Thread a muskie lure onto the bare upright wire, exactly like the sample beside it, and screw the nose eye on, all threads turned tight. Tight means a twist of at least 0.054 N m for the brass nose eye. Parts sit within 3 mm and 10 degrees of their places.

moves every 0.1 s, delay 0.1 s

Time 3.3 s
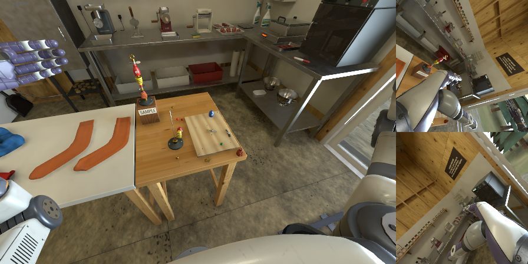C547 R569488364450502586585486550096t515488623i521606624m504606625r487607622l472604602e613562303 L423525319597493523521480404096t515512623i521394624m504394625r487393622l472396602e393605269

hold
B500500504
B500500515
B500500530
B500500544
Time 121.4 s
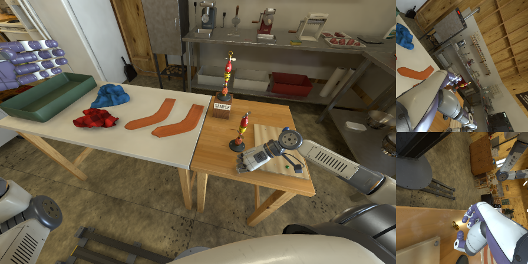C547 R545645331471587540419500441011t517528606i518565607m507543574r490541566l479539559e624592265 L423525319597493523521480404096t515512623i521394624m504394625r487393622l472396602e393605269

R496513505t500500501i500500501m500500501r500500501l500500501
R497512504t500503500i500499500m500500499r500500499l500500499
R499508502t501501501i500502501m500500502r500500501l500500501
Rt500501500
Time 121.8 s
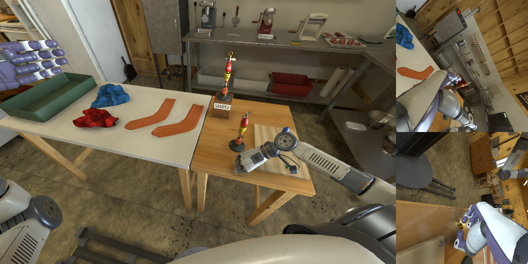C547 R543649332471587540419500441009t517529606i518563607m506543573r490540565l479539559e622596266 L423525319597493523521480404096t515512623i521394624m504394625r487393622l472396602e393605269

R500501500
hold
Rt500505500i500495500
hold
Ri500495500
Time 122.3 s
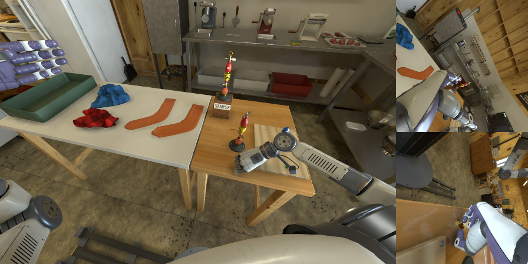C547 R543650333471587540419500441005t517532606i518562608m506543574r490540566l478539559e622596266 L423525319597493523521480404096t515512623i521394624m504394625r487393622l472396602e393605269

Ri500495500
Rt500501500i501495500
Rt500498500i500499500
R500501500t500500499i500499499m500500499r500500499l501500499
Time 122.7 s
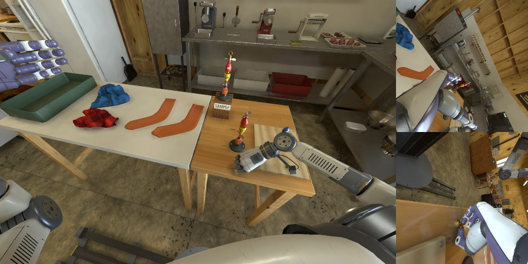C547 R543650333471587540419500441001t517534607i518558608m506543574r490540566l478539559e622596266 L423525319597493523521480404096t515512623i521394624m504394625r487393622l472396602e393605269

Rt500502498m500500497r500500497l501500497
R500501500500500501500t501503498i501497499
Rm500500497r500500497l500500497
Rm500500497r500500497
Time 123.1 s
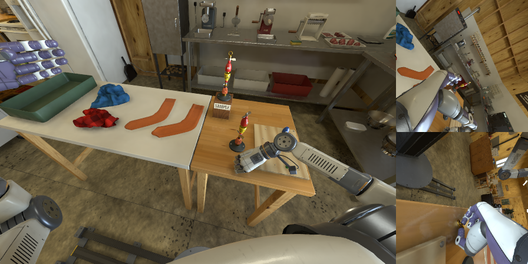C547 R543650333471587540419500441001t518534605i519557607m506543572r490540563l479539557e622596266 L423525319597493523521480404096t515512623i521394624m504394625r487393622l472396602e393605269

Rt500502500m500500497l500501498
Ri500497499m500500497r500501498
R500499500l500501499
R500490500500501500500e504491502
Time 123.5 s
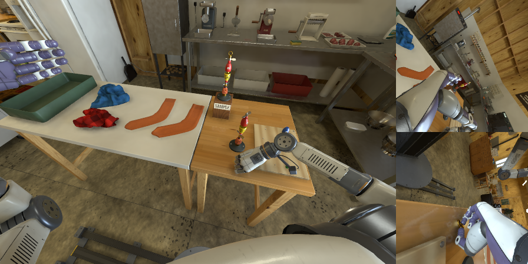C547 R543650333471587540419500441001t518534606i519557607m506543568r490541560l479540554e622597266 L423525319597493523521480404096t515512623i521394624m504394625r487393622l472396602e393605269

R501479501499503500500m500501499r499501499
R503471503494510501500i500498499r499501500
R505468504489518502500m500500501
R506467506485525503500r500500501
